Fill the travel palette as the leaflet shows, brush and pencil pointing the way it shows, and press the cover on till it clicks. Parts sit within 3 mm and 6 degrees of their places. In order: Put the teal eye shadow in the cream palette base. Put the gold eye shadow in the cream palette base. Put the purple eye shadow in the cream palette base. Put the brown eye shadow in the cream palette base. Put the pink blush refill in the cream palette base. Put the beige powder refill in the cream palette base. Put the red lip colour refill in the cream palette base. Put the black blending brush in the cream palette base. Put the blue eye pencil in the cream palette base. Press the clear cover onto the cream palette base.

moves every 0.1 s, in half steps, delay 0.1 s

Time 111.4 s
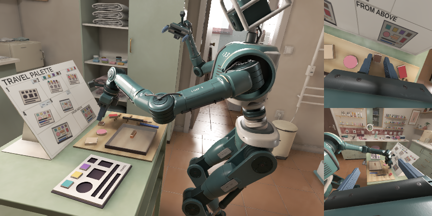C521 R515514548464523409409471529110e572567605 L438606469465594502505500600034e507566413

hold
L500514500500496500500
L498528499500494500500
L498530499
L500522500
L499512502
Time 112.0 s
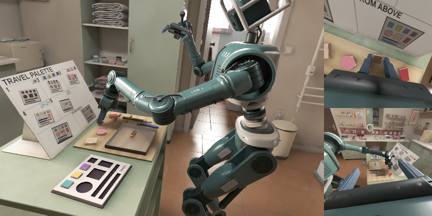C521 R515514548464523409409471529110e572567605 L438611469465594501503500600034e508568413

hold
hold
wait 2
L500500500500500500486
hold
hold
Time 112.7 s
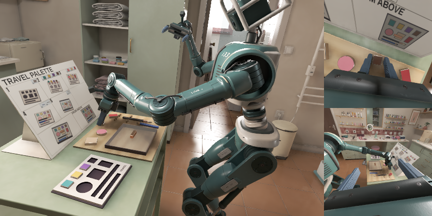C521 R515514548464523409409471529110e572567605 L438612469465594501503500600026e508568414

hold
L501496498
L502480495500500500494
L502464486
L506464457500504500500
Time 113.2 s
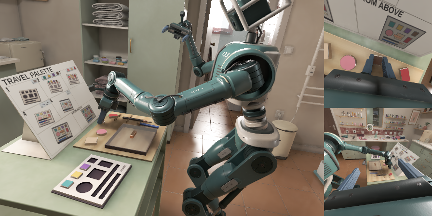C521 R515514548464523409409471529110e572567605 L439606467464593501503500600025e508567412

L512472426500508500500
L515486408503508499500
L517494400501510498500
L516500397500512500500
L517500396500512500500
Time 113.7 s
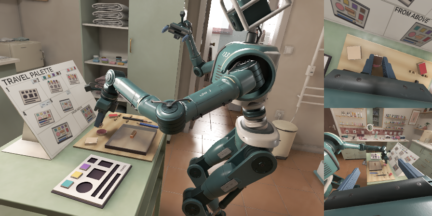C521 R515514548464523409409471529110e572567605 L442604443464593504512500599025e516565390

L517500396500512500500
L517500396500512500500
L517500396501512498500
L518502398501510498500
L517506405500508500500
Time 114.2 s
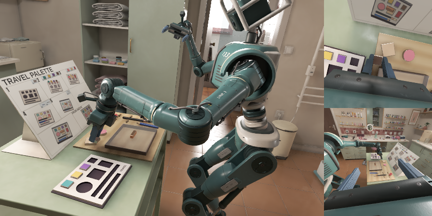C521 R515514548464523409409471529110e572567605 L447604414466593509523499597025e530559371

L514510421500508500500
L507516446
L503522469498502499500
L502520486
L502512496
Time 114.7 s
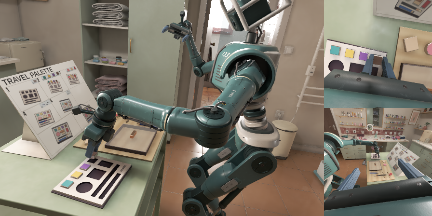C521 R515514548464523409409471529110e572567605 L449608401466594510527500596025e537557365

hold
L500502500
L500502500
hold
hold
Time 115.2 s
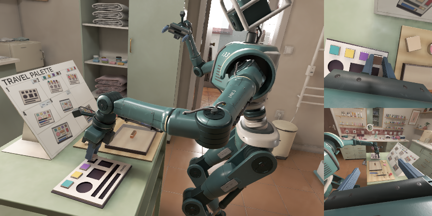C521 R515514548464523409409471529110e572567605 L450609401466594510527500596025e537557365

hold
L500502500502502501500
L499506502
L499510502
L499510502
L500510500
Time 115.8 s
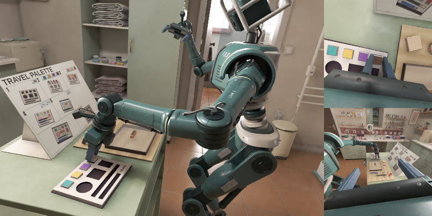C521 R515514548464523409409471529110e572567605 L449611401466593511528499596025e537558365

L500510500
L500510500
hold
hold
L500502500500502500510
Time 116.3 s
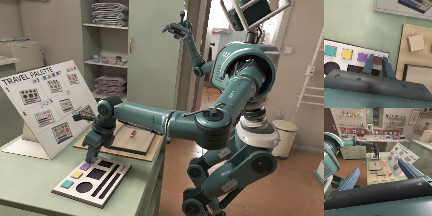C521 R515514548464523409409471529110e572567605 L449612401466593510528499596025e537558365

L500502500500502500509
hold
hold
L500500500
L501486503
L499470511500498500500
